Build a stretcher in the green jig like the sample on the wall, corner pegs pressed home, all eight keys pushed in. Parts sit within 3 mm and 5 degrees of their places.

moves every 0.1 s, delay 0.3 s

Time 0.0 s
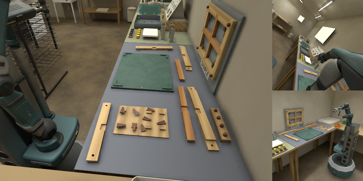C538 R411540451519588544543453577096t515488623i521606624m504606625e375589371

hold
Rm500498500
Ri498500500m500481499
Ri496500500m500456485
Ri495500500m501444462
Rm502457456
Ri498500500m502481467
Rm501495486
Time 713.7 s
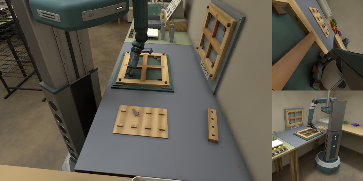C538 R491639466472596506479500402005t517531607i518560608m506543574e497501474

Rt500504499i501495498m500500497
Rt500504498i501494497m500500497
Rm500500497
R500500500
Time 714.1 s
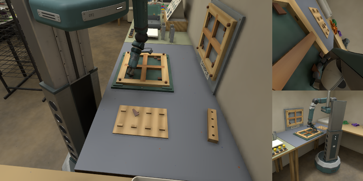C538 R491639466472596506479500402004t518533606i518559608m506544571e497501474

R500496500t500504498m500500497
R500491499
R500484499t500505498i501494498m500500497
R500481500
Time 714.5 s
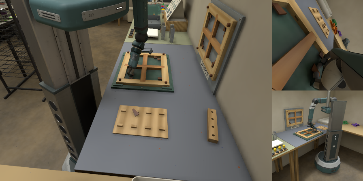C538 R491638466472596506479500402003t518533606i518559607m506544566e497501474

R499488500
R499496500t500506497i501494497m500501499
hold
hold
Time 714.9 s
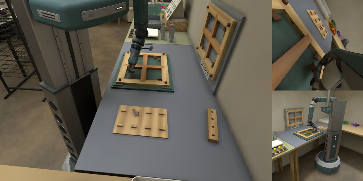C538 R491632466472596506479500402002t518533606i518557608m506544563e497494474

R498487497500500500500
R493476491
R483479477500499500500
R474488463500498500500
R470496457500498500500
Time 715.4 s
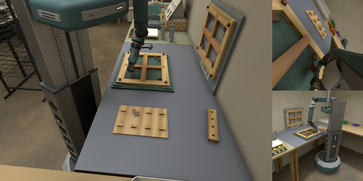C538 R491628465472596506479500402002t518534606i518557608m506545563e497489474

R470501459499498500500
R479509471499498500500
R489516485
R496513494
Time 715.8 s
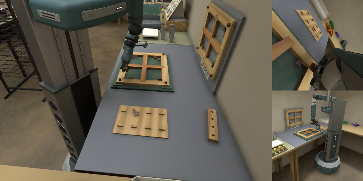C538 R479624450472596506482501402002t518534606i518557608m506545563e494484475

hold
hold
hold
R499501500501499501500
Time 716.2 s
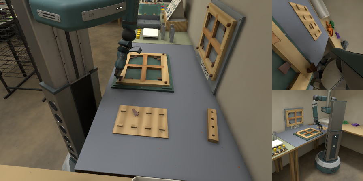C538 R475629444472596505483500401002t518534606i518557608m506545563e493489476

R499503499501498501500
R499504499
R500504500
R500503500
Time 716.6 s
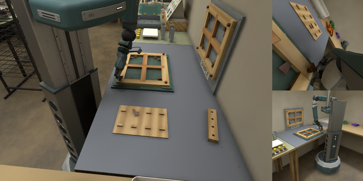C538 R475629444472596505484500401002t518534606i518557608m506545563e493490476

hold
hold
hold
Rt500503499i500497499
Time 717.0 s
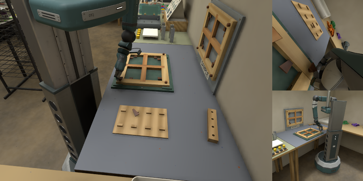C538 R474631444471596505485501401002t518534606i518557608m506545563e493491476

Rt501500500i500499500
Rt500498500i500502500
Rt500495501i500505500
Rt499490501i499512499m500499503
Rt499493501m500499506
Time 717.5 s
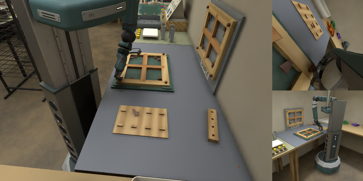C538 R474631444471596505485501401003t518533606i518558608m506545563e493491476

Rt500496499
Ri499502500m500500506
R500497500t500500499m500500506
R500491501
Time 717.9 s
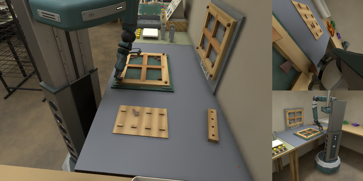C538 R474630444471596505485501401016t517525607i517569607m506543568e493491476

R500487501m500500503
R500485501
R500488500
R500494500
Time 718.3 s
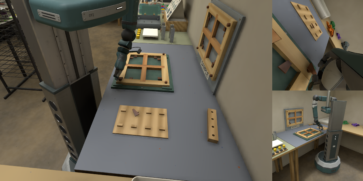C538 R475627445471596505485501401016t517525606i517569608m506543573e493488476

hold
hold
hold
Rt500498504i499503506
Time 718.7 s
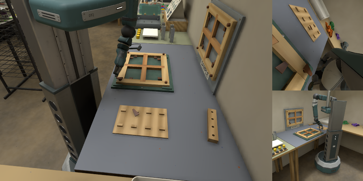C538 R475624445471596505485501401016t517525606i517569608m506543574e493484476

Rt501488514i498514515
Rt500475517i498528516
Rt499468512i500531509
Rt499475505
Rt499487500i501509499
Rt498495499
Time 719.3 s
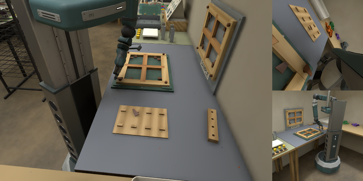C538 R475624445471596505485501401053t517502623i515597625m506543574e493485476

hold
R501500500500500501500t499508501i500495502
R503504499498500503500t500515501i500489502
R505507499496501504500t500514501i499489502
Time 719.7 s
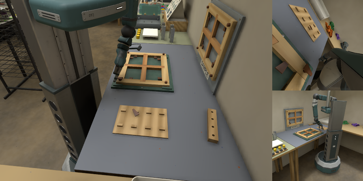C538 R475624445471596505485501401071t515489623i515606624m506543574e493485476

R504509499497501503500t500511500i500488500
R502508500t500511500i500490500
R500505500500500501500t500512500i500491500
Rt500512500i500490500
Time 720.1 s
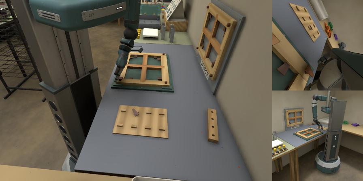C538 R476627444467594502484496401049t515504625i515593626m506543574e495489475

Rt500510500i500490500
Rt500509500i500490500
Rt500509500i500488500
Rt500500499i500496499
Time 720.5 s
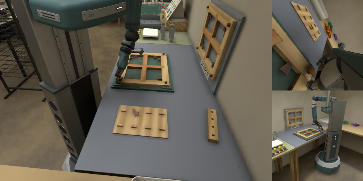C538 R476628444466594501484496401029t515517625i515580626m506543574e496490475

Rt501506498i501491498m500500498
Rt500500499i500497499m500500501
Rt500505499i500493499m500500499
Rt500507499i500492499m500500497
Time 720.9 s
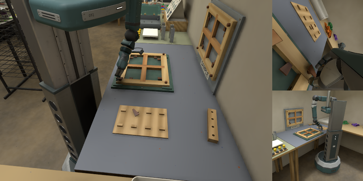C538 R476628444466594502484496401019t515523624i515571625m506543574e496490475

Rt501508499i501491499
Rt500499501i500503501m500500502
Rt500498501i500502501m500500503
Rt499495501i499506501m500500502
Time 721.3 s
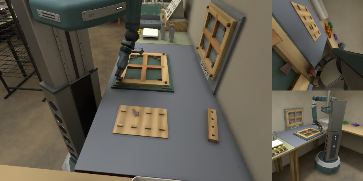C538 R476628444466594502484496401007t516530623i516561624m507543571e496490475

R500501500m500500501
Rt500498501
hold
hold
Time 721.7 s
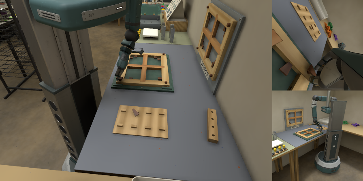C538 R476628444466594502484496401013t515527624i516566625m507543573e496490475

Rt500506500i500496500
Rt500507500
hold
Rt500505500i500496500
Rt500505500i500496501
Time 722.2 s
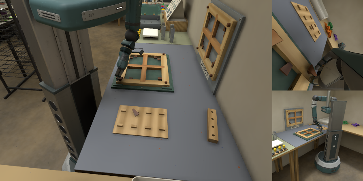C538 R476628444466594502484496401009t515530625i515564625m507543574e496490475

Rt500505500
Rt500501500i500499500
Rt500501499i500498499
Rm500500499
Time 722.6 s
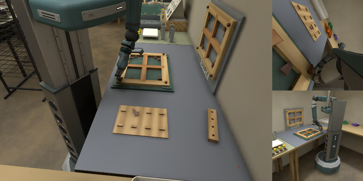C538 R476628444466594502484496401002t515535625i515561626m507543574e496490475

hold
hold
Rm500500499
hold
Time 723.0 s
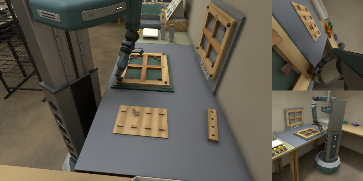C538 R476628444466594502484496401002t515535624i515561626m507543574e496490475

R500497500
R500492500
R502490502500500501500
R507493507500499502500
R515501517500498506500
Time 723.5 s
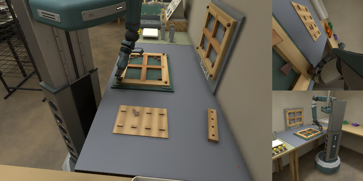C538 R476627444466594502484496401003t515535624i515561626m507543573e496489474

R526510528501496510500
R528516530502495511500
R522519524502496509500
R513517514501497505500
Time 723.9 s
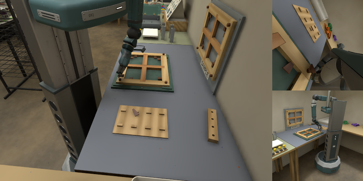C538 R479625448462593501486496401003t515535624i515561626m507543573e498488473

R505513506
R501508501
hold
hold
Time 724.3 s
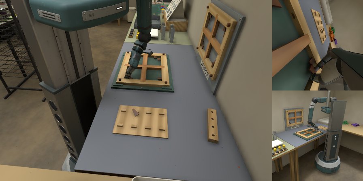C538 R489633458450587501492496400003t515535624i515561626m507543573e502501471

hold
R498500500501501498500
R498500499502501496500
R498500499501501497500
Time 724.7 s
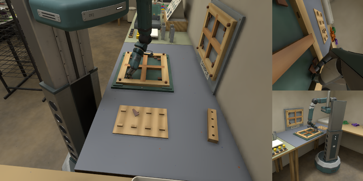C538 R489634458450587501492497400003t515535624i515561626m507543573e502501471

R499499500
R498499500500500499500
R497499500500500498500
R498500500
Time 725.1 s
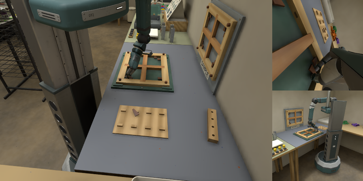C538 R488634458454589503491498400003t515535624i515561626m507543573e501500471

Rt500501500
Rt500503500i501495500m500500502
Rt500503500
Rt500504500i501495500
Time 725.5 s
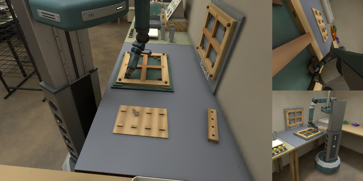C538 R487634458455589503491498400001t515536624i516560625m507543573e500499472

Rt500499500i500500499
Ri500501500m500500499
Ri499503500
Rt500496500i499505500
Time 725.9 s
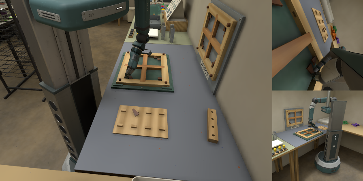C538 R488634458455589503491498400000t515538624i516556626m507543575e500499472

Rt500494500i499506500
Rt501490500i500508500
Rt501492500i500506500
Rt501496500m500500501
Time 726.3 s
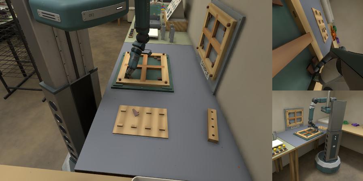C538 R488634458455589503491498400003t515534624i516560625m507543574e500499472

Rt500499500
hold
R500500500500500499500
R500499500501502497500
R500499500501503494500
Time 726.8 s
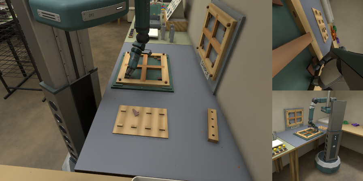C538 R488634458455589503491498400013t515527624i516566625m507543575e500499472

R499499500501503496500
hold
R502500500
R503501500500500501500
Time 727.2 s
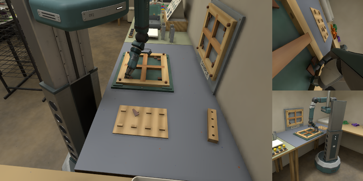C538 R488634458460592505487500401013t515527624i516566625m507543575e500497472

R503501501
R501500503
R501500504500500499500
R502500505
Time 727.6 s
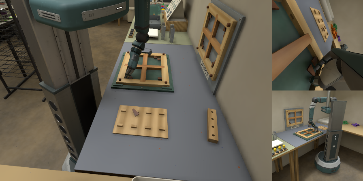C538 R489634458460591505487500401013t515527624i516566625m507543575e500498472

R502500505
R502500504
hold
hold
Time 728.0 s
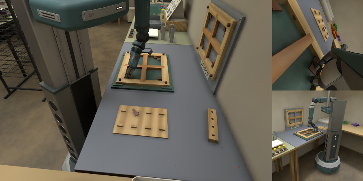C538 R489634460460592505487500401013t515527624i516566625m507543575e500498472

hold
R501499503500500499500
R502499507i499500500
R502500508500500499500
R502500507500500499500
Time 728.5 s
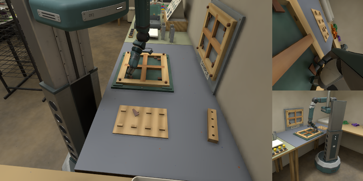C538 R490634461461592505487500401013t515527624i516566625m507543575e500498472

R502500508500500499500
R503500508500500499500
R502500507500500499500
R502499507
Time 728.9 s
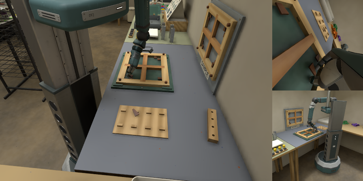C538 R491634465462592505487500401013t515527624i515566625m507543575e498499473

R502498503
R501495499
R500488497
R500483497
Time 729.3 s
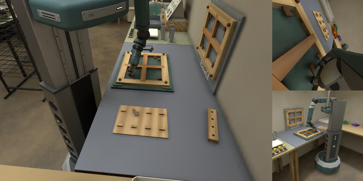C538 R492634468463593505487500401013t515527624i515566625m507543575e498499473

R500488499
hold
hold
hold
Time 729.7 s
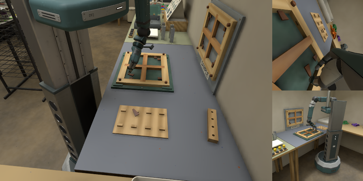C538 R492629467463593505487501401013t515527624i515566625m507543575e498493473

R500494499
R500489499
R500491500500500500500
hold
hold
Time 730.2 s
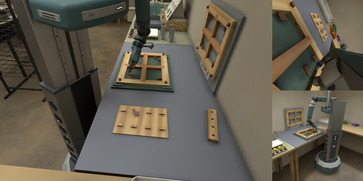C538 R492627467463593505487500401013t515527624i515566625m507543575e498491473

hold
Rt500499501i500502501
Rt500491502i500512502
Rt500477502i500525501
Rt500467499i500533498
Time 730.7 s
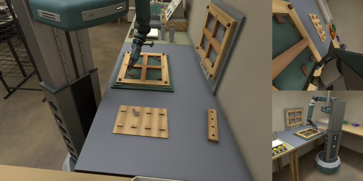C538 R492626467463593505487500401013t515527624i515567626m507543575e498490473

Rt500469497i501528496
hold
hold
hold
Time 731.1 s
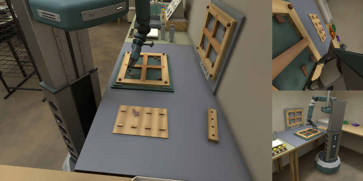C538 R492626467463593505487500401060t515497625i515600625m507543575e498490473

hold
hold
R499509498499503497500t500511501i499488502
R499518497499506494500t500516501i499482498
R498520497499507493500t500515499i500483496
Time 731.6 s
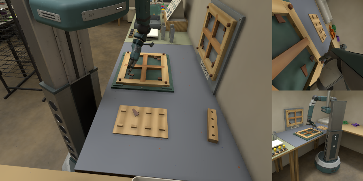C538 R492626467463593505487500401072t515488623i516606623m507543575e498490473

R498517498499506494500t500511494i500486487
R499510499t500511487i501488485
R499503499500501499500t500510484i501490488
Rt501510488i502490495
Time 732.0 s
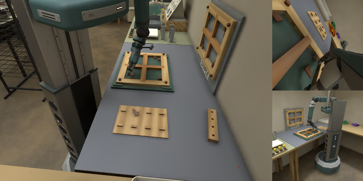C538 R492633466471595506480500402046t515504624i515587621m507543575e497496474

Rt501512493i501492499
R500500500
Rt500502499i501496499m500500499
Rt501507498i502489496m500500497
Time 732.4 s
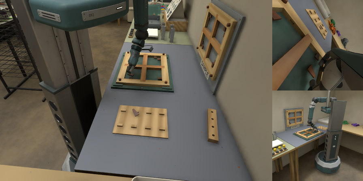C538 R492634465473596506478500402026t516517608i517573608m507543575e497497474

Rt501500500i500499500m499500500
Rt500502500i499502501
Ri499506502
hold
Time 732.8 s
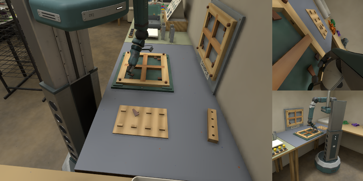C538 R492634465473596506478500402013t517525606i518563606m507543573e497497474

R500501500
R500505500
R500509499
R500511499
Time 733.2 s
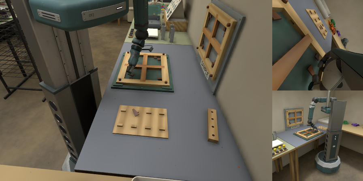C538 R492634466473596506478500402016t517525606i517568608m506543574e497497474

R500509500
R500505500
hold
hold
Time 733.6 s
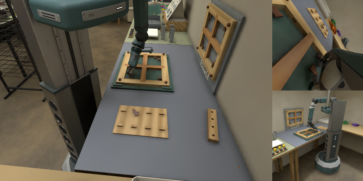C538 R492638465472596506478499403016t517525606i517569608m506543574e497501474

Rt501503500i500497500
Rt501505500i500495500
hold
Ri500495500
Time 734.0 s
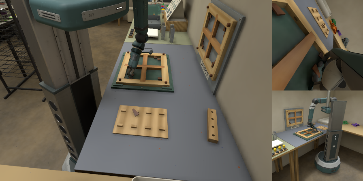C538 R492639465472596506478500403015t517525606i517568608m506543574e497501474

Rt500502500i501495500
Ri501495500
Rt500502500i501495500
Rt500503500i500495500
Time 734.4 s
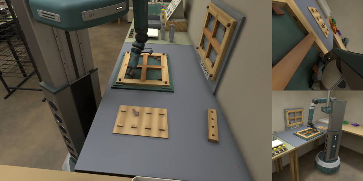C538 R492639465473596506478500403008t518530606i518563608m506543574e497501474

Rt500499500i500499500
Rt500501499i500498499m500500499
Rt500502498i500497498m501500497
Rt501504498i501496498
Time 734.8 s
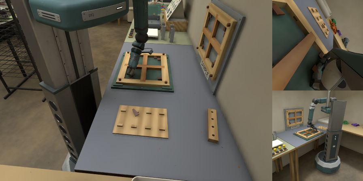C538 R492639465473596506478500403004t517532607i518559608m506543574e497501474

Rt501503499m500500497
R500501500t501503499i501496498m500500497
Rt501504499i501495498m500500497
R500497500i501494497m500500497
